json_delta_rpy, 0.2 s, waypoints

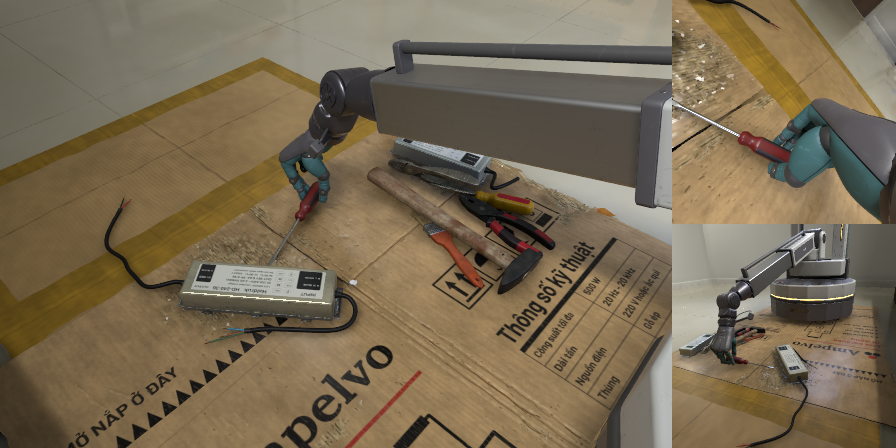R 877 -67 38, -18 -4 -98, 96 21 -18, 19, tips 13 19 123, 23 53 121, 6 53 120, -8 28 64, -17 31 56. Camera 325 434 655, 51 -53 -68, -72 -69 0

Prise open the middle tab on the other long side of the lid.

{"arm": {"position": {"x": 0.5, "y": -1.4, "z": -8.2}, "rotation": {"roll": 2.8, "pitch": 0.7, "yaw": 0.0}, "grip": 0.05, "thumb": {"thumb_x": -0.1, "thumb_y": 5.5, "thumb_z": -0.8}, "index": {"index_x": -0.2, "index_y": -0.9, "index_z": -0.4}, "middle": {"middle_x": -0.1, "middle_y": -3.0, "middle_z": -1.4}, "ring": {"ring_x": -0.4, "ring_y": 0.2, "ring_z": -0.8}, "little": {"little_x": 0.1, "little_y": 0.1, "little_z": 1.3}}}
